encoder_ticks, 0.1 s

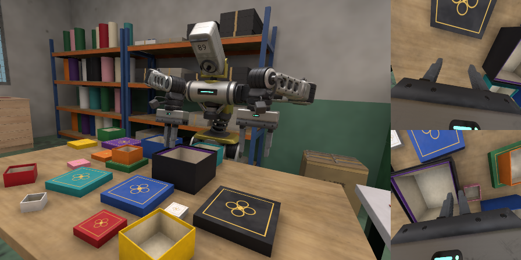R joints 100 -6 -105 55 -80 77 -120, 536 67 913, 15 2 -99, 1 -100 -2, 14. L joints 93 55 -87 80 91 -96 25, 505 354 938, 0 0 -100, 0 -100 0, 62. Torso joints 353. Base. Camera 1082 462 1097, -87 -46 -19, -48 87 5
3181,1980,854,2676,1139,2928,678,14,3106,2675,1058,2955,3079,960,2330,62,353,0,0,2048

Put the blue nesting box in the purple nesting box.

3196,2016,860,2716,1144,2936,681,14,3098,2657,1069,3035,3083,957,2428,90,353,0,0,2048
